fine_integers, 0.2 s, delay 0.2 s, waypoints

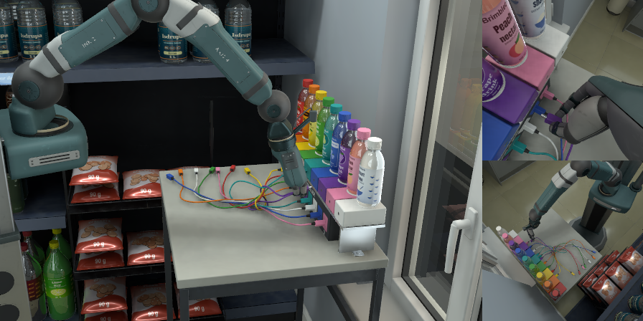R 603 -305 118, 47 41 -78, -26 -78 -57, 1, tips 16 36 124, 17 59 125, 7 45 63. Base. Camera -174 -1384 752, 45 80 -39, 87 -48 1
60252,-30460,11831,-24898,5369,-5375,64,1603,3598,12364,1701,5852,12502,672,4471,6262,0,0,0

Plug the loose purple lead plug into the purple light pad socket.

61954,-30994,11256,-24956,5229,-5437,0,1650,4979,11867,1841,4439,11938,668,4474,6303,15,-1,-3
